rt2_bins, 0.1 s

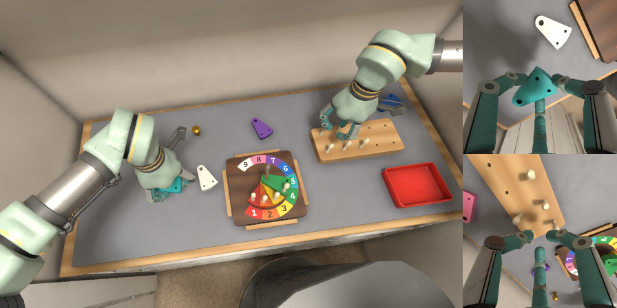R 530 -196 121, 0 2 -100, -39 92 1, 24, tips 0 -20 147, 17 10 146, -17 10 146. L 517 261 127, 0 0 -100, -31 -95 0, 41, tips 0 28 146, 26 -14 146, -24 -14 146. Base. Camera 284 151 683, 43 -9 -90, -30 -95 -5

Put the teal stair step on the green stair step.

0 131 123 127 127 128 127 212 128 128 128 128 128 128 128 128 128 124 109 138 129 128 127 208 128 128 128 128 128 128 128 128 128 128 128 128
